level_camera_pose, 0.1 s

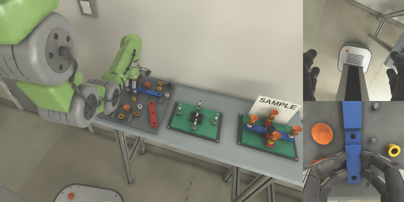R -86 698 727, -1 100 -1, -33 -1 -95, 19, tips 18 -17 146, 18 18 146, -18 18 146, -18 -17 146. L -432 553 646, 0 100 0, 100 0 2, 126, tips 18 74 147, 18 -74 147, -18 -74 147, -18 74 147. Base. Camera 721, 0 74 67, 100 0 0
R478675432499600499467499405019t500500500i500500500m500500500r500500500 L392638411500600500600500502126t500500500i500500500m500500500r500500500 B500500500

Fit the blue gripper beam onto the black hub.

R478674432499600500467499406004t500532482i500458473m500457472r500542472
